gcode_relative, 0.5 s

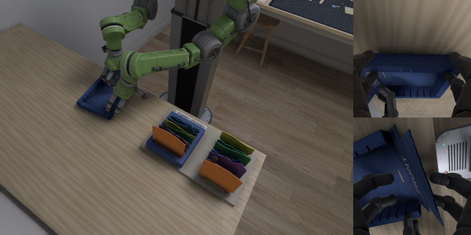R 353 -139 855, 7 -4 -100, -98 19 -8, 48, tips 18 -32 131, 18 32 131, -18 32 131, -18 -32 130. L 437 -49 861, 6 -36 -93, 99 15 0, 116, tips 18 66 147, 18 -66 147, -18 -66 146, -18 66 147. Base. Camera 811 417 1574, -50 -26 -82, -54 84 6

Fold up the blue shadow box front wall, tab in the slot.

T1 G91 G1 X14.2 Y7.1 Z4.0 A4.2 B1.9 C-0.7 S47.6
T2 G91 G1 X0.3 Y0.1 Z-0.1
